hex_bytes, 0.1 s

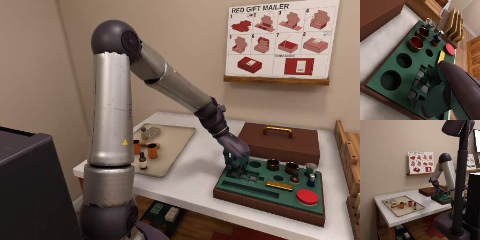R 157 469 670, -6 100 3, 90 7 -44, 11, tips 16 29 124, 16 66 126, 7 45 63, -10 43 56, -22 42 51. Base. Camera 521, -3 39 92, 100 7 0

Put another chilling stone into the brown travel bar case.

7FE7FC7F4800800800CA27FA7E28038008198008007F98218027F08157FB7F380E800800800
